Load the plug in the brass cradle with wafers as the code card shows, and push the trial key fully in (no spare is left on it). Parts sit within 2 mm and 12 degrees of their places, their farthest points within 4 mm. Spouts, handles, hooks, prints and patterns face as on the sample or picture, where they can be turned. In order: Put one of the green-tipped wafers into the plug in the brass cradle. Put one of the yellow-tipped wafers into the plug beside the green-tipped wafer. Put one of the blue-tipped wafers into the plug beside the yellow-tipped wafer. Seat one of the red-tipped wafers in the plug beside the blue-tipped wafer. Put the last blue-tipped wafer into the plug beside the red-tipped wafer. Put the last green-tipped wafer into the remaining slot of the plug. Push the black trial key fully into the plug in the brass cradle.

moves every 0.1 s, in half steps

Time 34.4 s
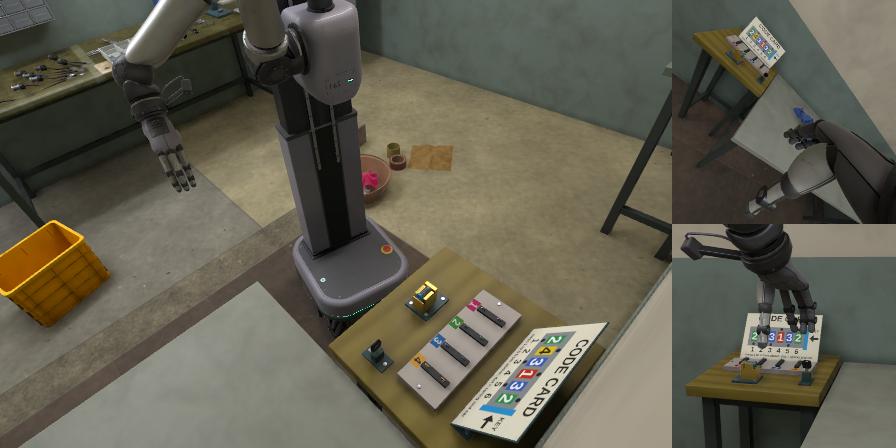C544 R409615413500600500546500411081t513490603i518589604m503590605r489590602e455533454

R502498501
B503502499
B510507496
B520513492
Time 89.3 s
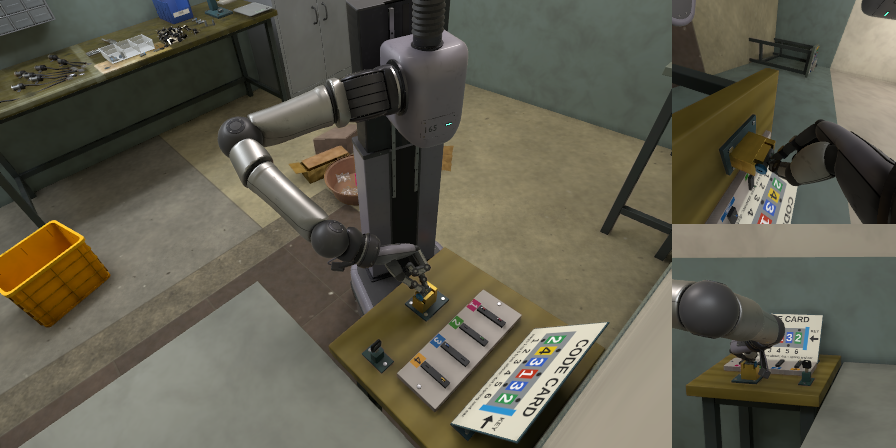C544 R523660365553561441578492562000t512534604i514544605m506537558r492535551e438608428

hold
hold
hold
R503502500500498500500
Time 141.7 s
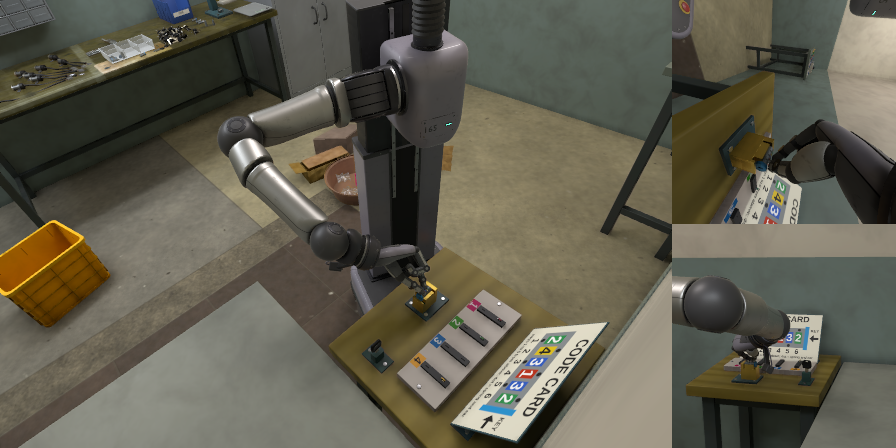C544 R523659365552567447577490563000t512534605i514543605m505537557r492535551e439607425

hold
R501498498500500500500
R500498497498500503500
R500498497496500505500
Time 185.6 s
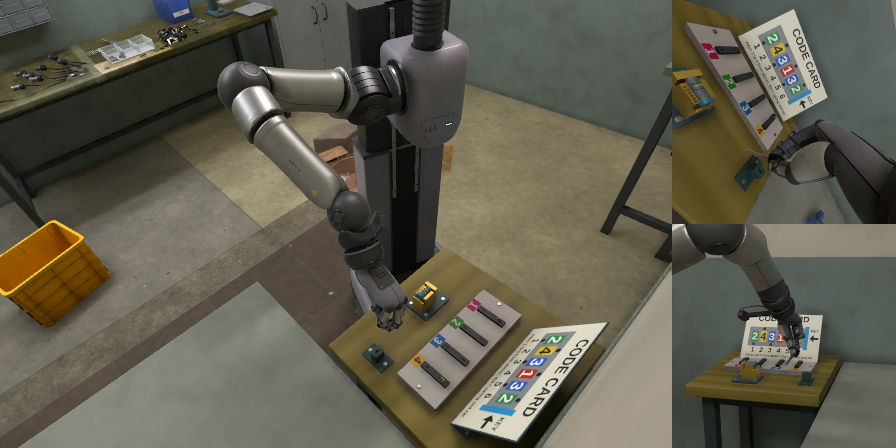C544 R504653344487598488566500425001t513533604i519547605m506546605r492536547e450578418

R511512515549502442500
R510520517548500441500
R508526516548500441500
R508532516549502439500
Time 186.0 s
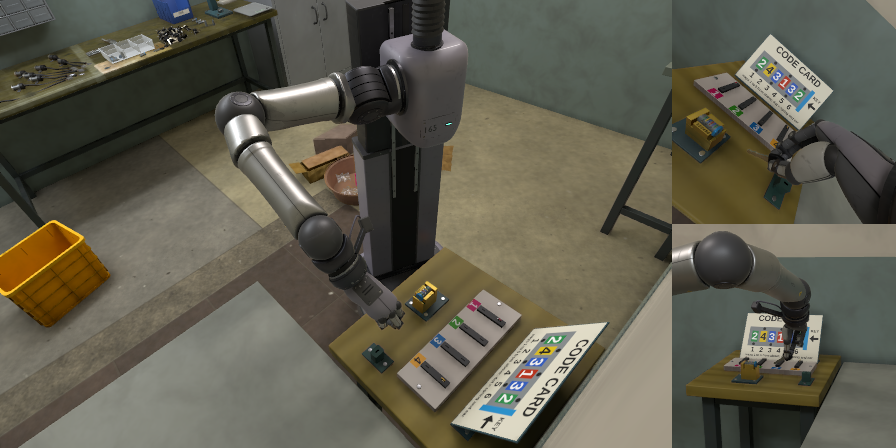C544 R506656347516598513565499424001t513533604i519547605m506546605r492536547e444592417

R508532513548504441500
R509530514541504446500
R512526514535504454500
R514520515523502468500
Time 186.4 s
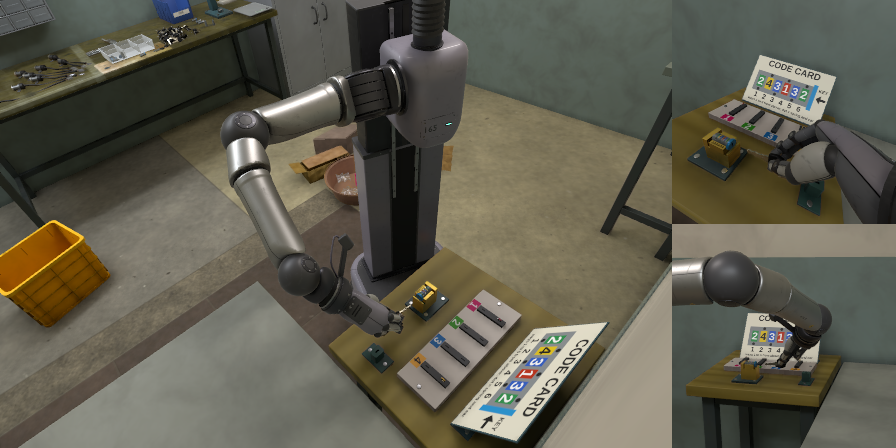C544 R508661351549579538563498422001t513533604i519547605m506546605r492536547e446599414

R515514513514502481500
R513508512507500490500
R510502510
R507500507
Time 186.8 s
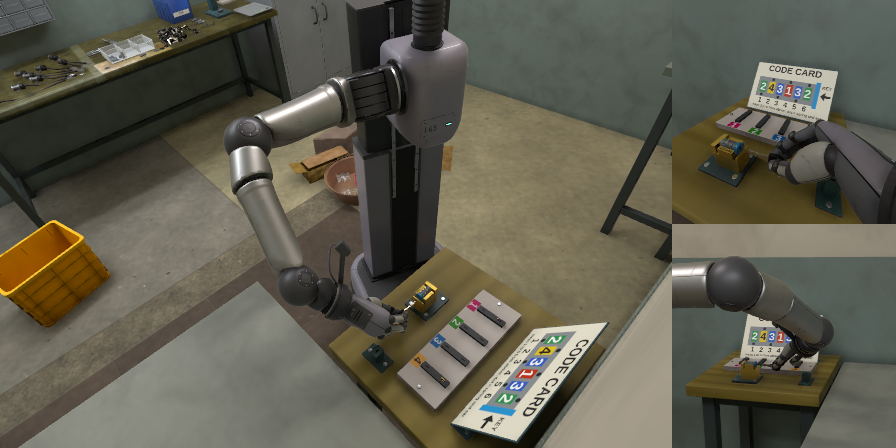C544 R510663352556572542562498422001t513533604i519547605m506546605r492536547e446601413

hold
hold
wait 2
R505498504498498499500
R508498506498496499500
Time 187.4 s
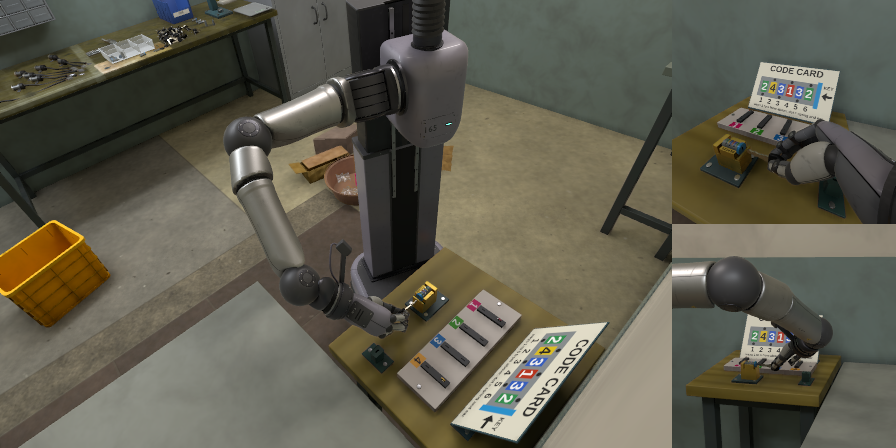C544 R511663353556571543563498422001t513533604i519547605m506546605r492536547e446601413

R510498507
R508498506
R506498505
R505498506
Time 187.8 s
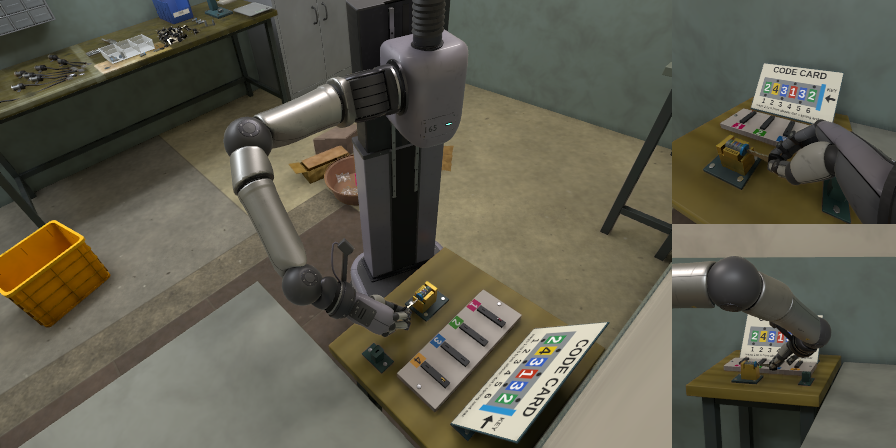C544 R512663354555571543564497423001t513533604i519547605m506546605r492536547e447601412

R507500507
R507500507
R510498507
R510498507
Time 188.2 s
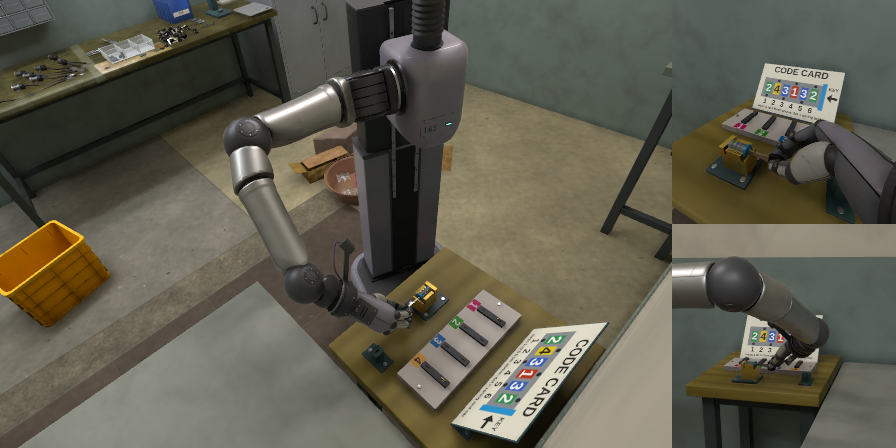C544 R513663355555571543564497423000t513533604i519547605m506546605r492536547e446601413

hold
hold
R504498505
hold
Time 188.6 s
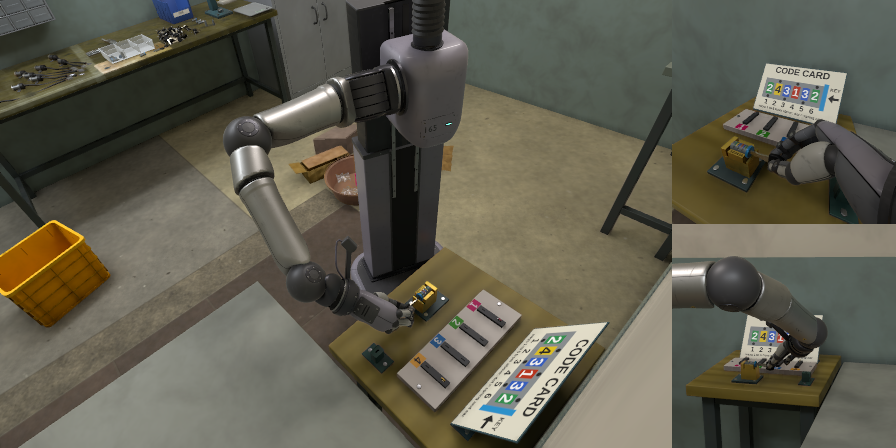C544 R513663355555571543564497423000t513533604i519547605m506546605r492536547e446601413

hold
hold
R505500504
R506500505
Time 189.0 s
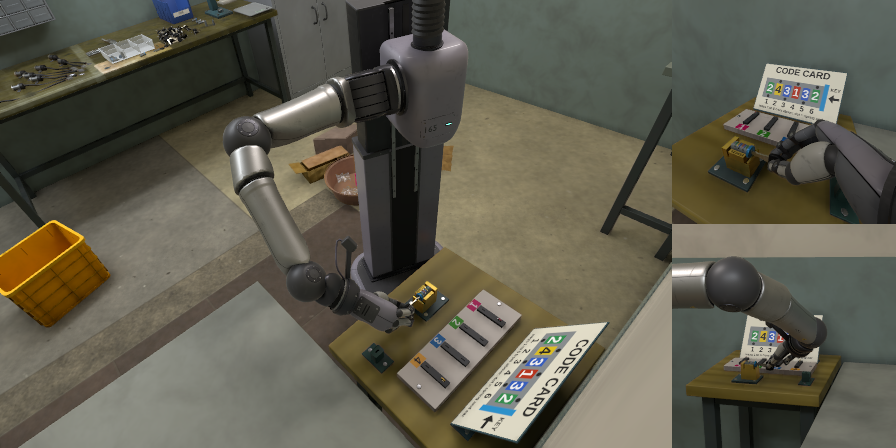C544 R514663355555571543564497423000t513533604i519547605m506546605r492536547e446601413

R509500509
R512498511
R513498512
R513498512
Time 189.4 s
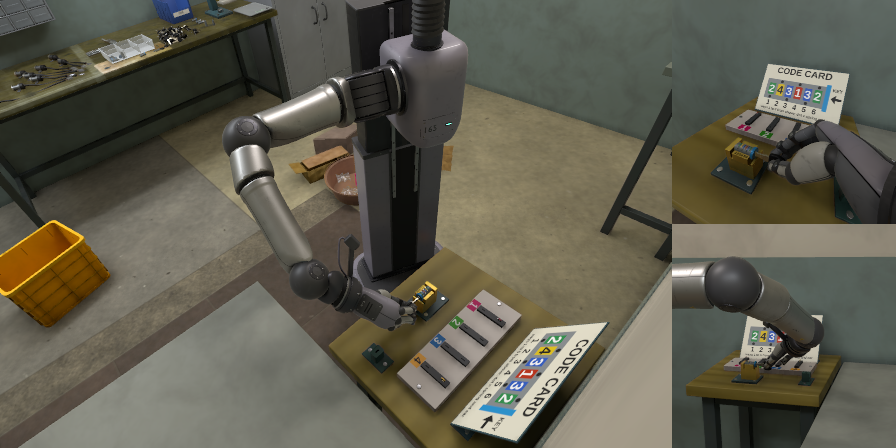C544 R515663356555571543564497423000t513533604i519547605m506546605r492536547e446601414

R515500513
R513500512
R512500511
R512500511
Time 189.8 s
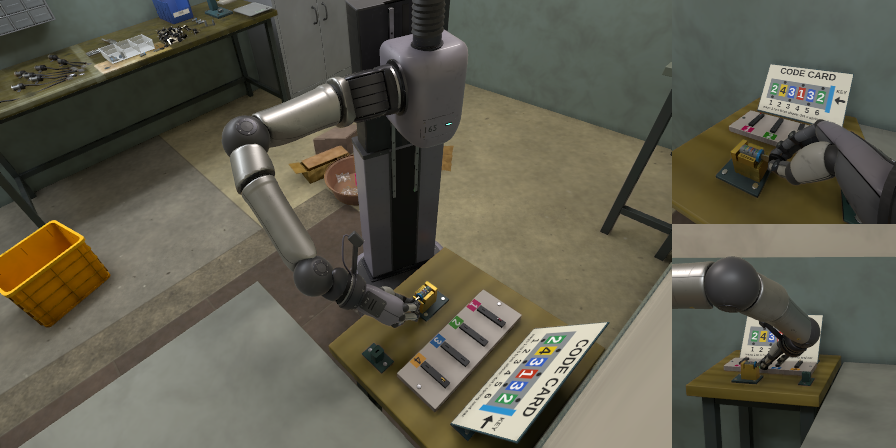C544 R516663358555571543564497423000t513533604i519547605m506546605r492536547e445601414

R512500511
R513500512
R512500511
R509500509
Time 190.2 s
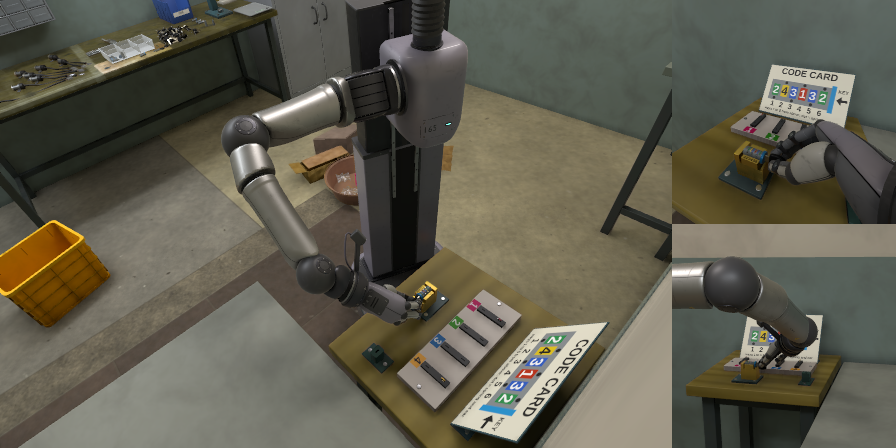C544 R518663359555571543564497423000t513533604i519547605m506546605r492536547e445601414

hold
hold
hold
hold
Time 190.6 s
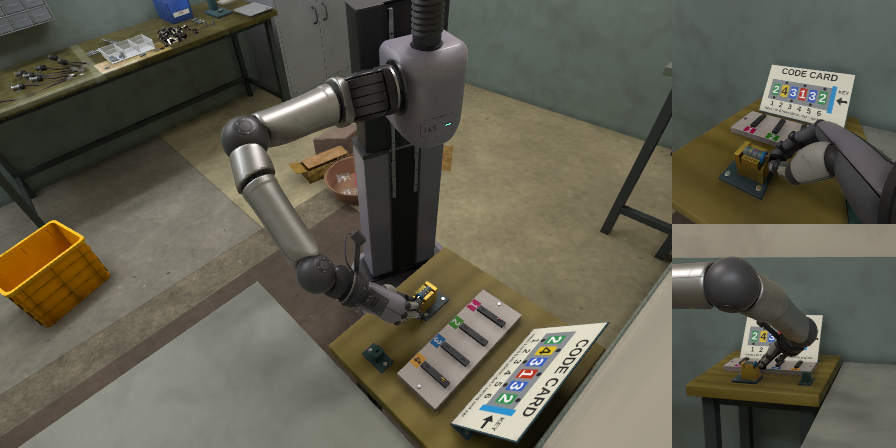C544 R518663359555571543564497423000t513533604i519547605m506546605r492536547e445600414

hold
R503498502500500500500
hold
hold
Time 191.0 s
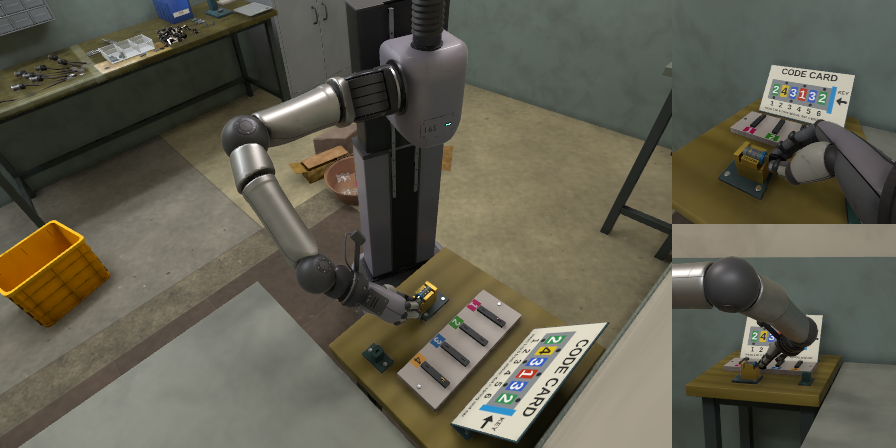C544 R517663359555571543564497423000t513533604i519547605m506546605r492536547e445600414

hold
R502498501
hold
hold
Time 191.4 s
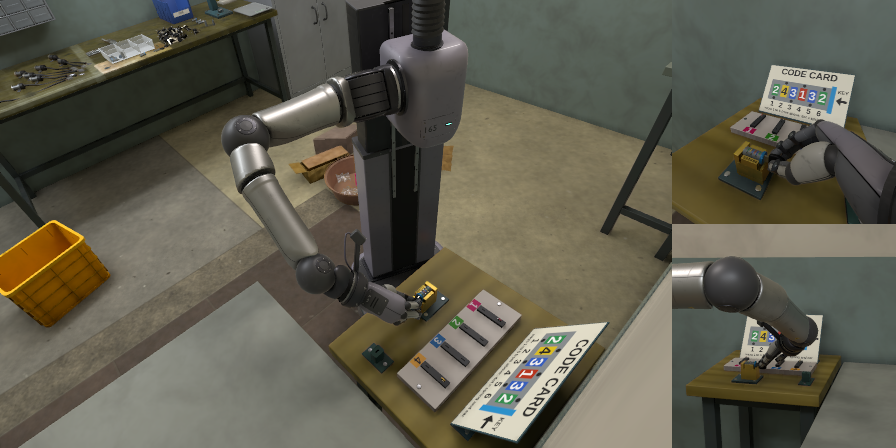C544 R517663358555571543564497423000t513533604i519547605m506546605r492536547e445600414

hold
hold
hold
hold
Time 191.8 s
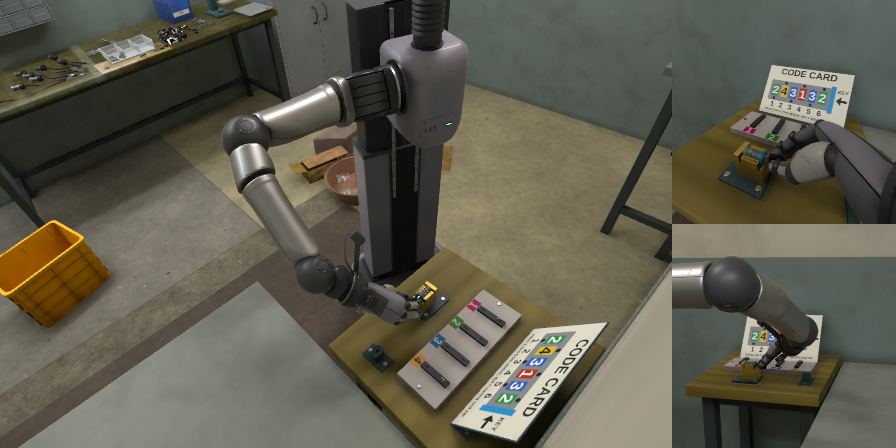C544 R517663358555571543564497423000t513533604i519547605m506546605r492536547e445600414

hold
Rt501513495i500494498m499493497
Rt500505498i500498499m499497499
Rt500499500i500501500m500501500
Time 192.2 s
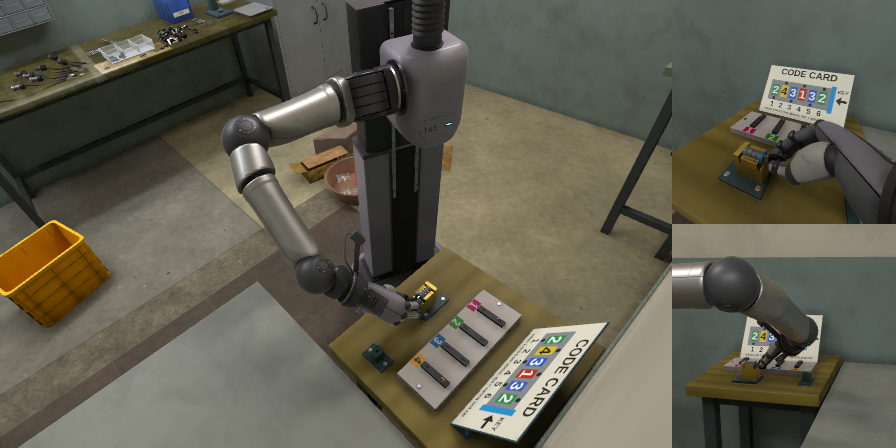C544 R517663358555571543564497423002t513532604i520547605m506546605r492536547e445600414

Rt500498500i499502500m500502500
Rt500497500i500503500m501503500
Rt500496500i500504500m500504500
Rt500491500i500508500m500509500r500499503
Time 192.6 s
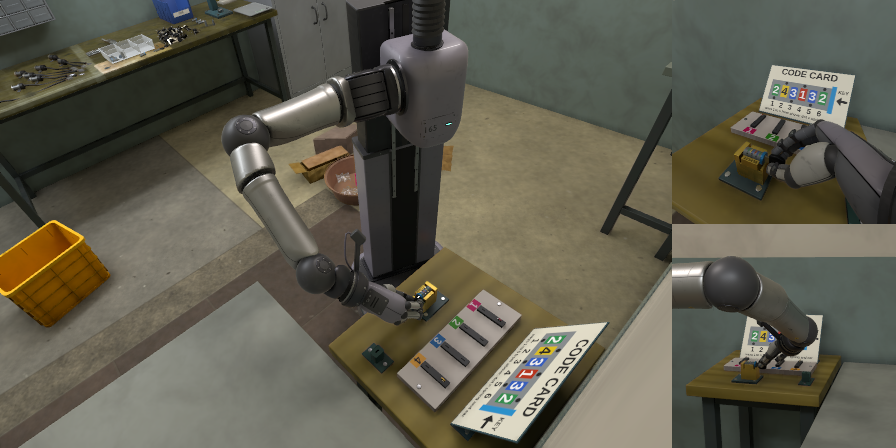C544 R518663359555571543564497423008t513529605i519550605m507549605r492536547e445600414

Ri500506500m499507500r500499504
Rt500495500m499505500r500499504
Rr500499505
Rr500499504
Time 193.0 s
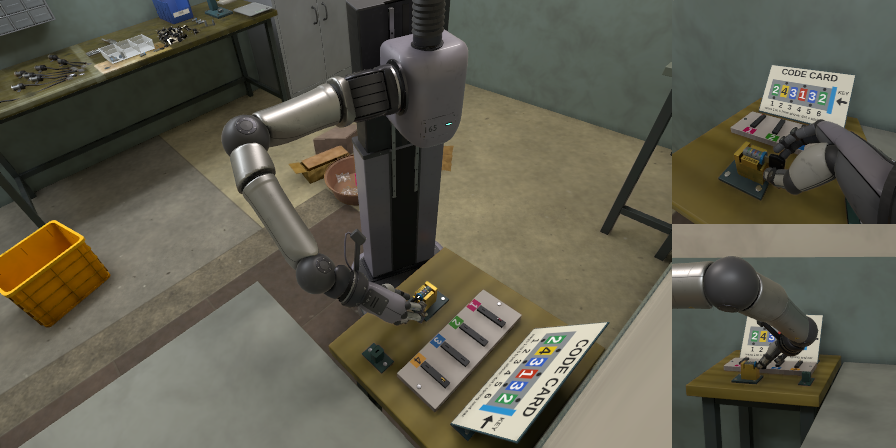C544 R518663359555571543564497423021t512522605i519556605m506556605r492535552e445600414

R502500504r500499504
R504502505
R502500504
R500494500
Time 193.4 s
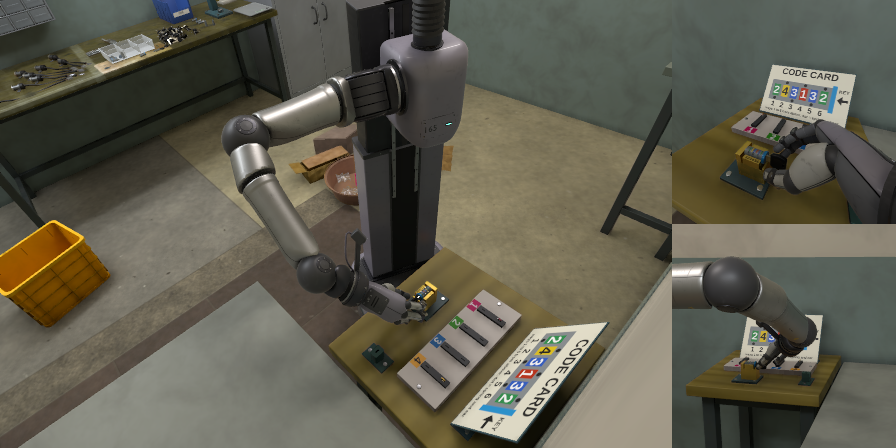C544 R518663359555571543564497423022t512522605i519556605m505557605r492534555e445601414

R495486494
R490476490
R485466487
R480452483
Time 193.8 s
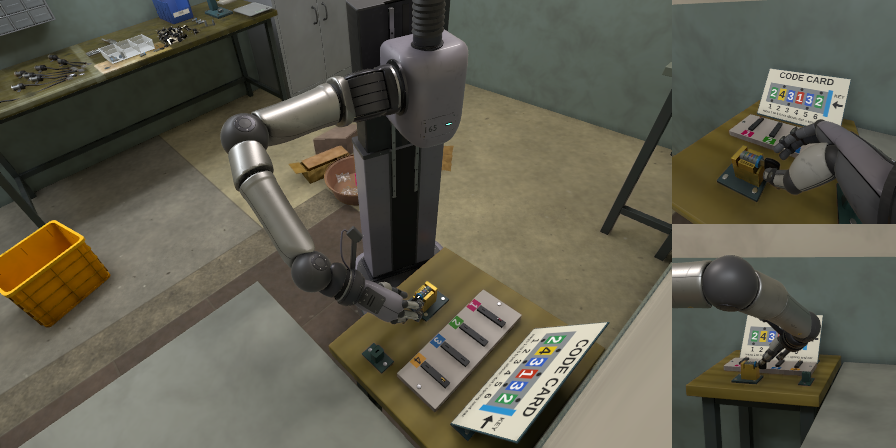C544 R516659357555571543564497423022t512522605i519556605m505557605r492534555e445600415

R475436477
R471424475
R475428477
R480442483
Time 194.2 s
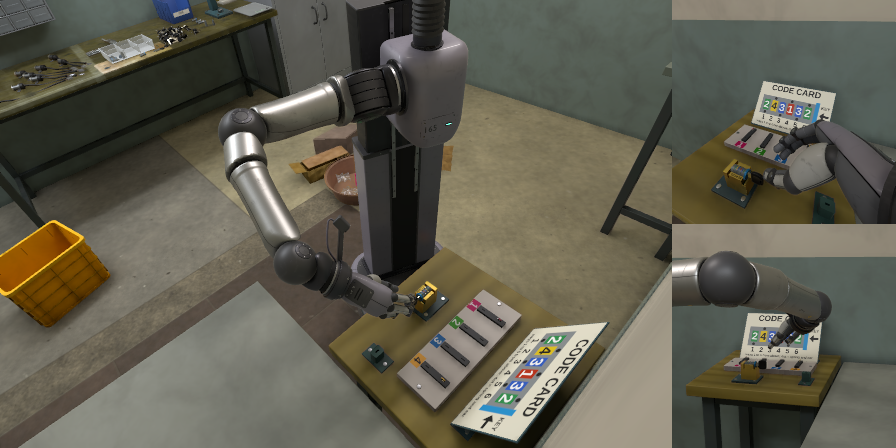C544 R511648353555571543564497423022t512522605i519556605m505557605r492534555e444598417

R490464490
R495482496
hold
hold
